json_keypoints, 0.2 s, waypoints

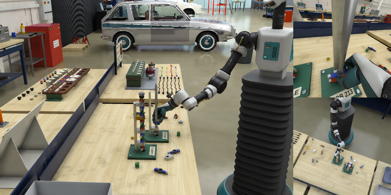R 545 -511 842, 50 -5 -87, -9 -100 0, 11, tips 16 28 124, 16 63 125, 7 45 63, -10 43 56, -22 42 51. Base. Camera 1952 453 1587, -76 -56 -32, -59 81 -1
{"arm": {"points": [485.3, -505.1, 945.8, 546.6, -495.7, 841.9, 543.7, -526.3, 842.0], "thumb": [16.2, 27.9, 124.0], "index": [16.2, 62.5, 125.3], "middle": [6.8, 44.9, 62.9], "ring": [-10.1, 43.1, 55.7], "little": [-21.9, 41.6, 51.0]}, "base": [0.0, 0.0, 0.000]}

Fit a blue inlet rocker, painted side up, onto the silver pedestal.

{"arm": {"points": [485.4, -504.5, 929.7, 546.0, -500.3, 825.7, 544.2, -520.3, 825.7], "thumb": [16.5, 38.8, 121.1], "index": [17.7, 50.4, 121.4], "middle": [6.8, 45.0, 62.8], "ring": [-10.3, 42.6, 56.0], "little": [-21.0, 41.7, 51.5]}, "base": [0.0, 0.1, 0.000]}
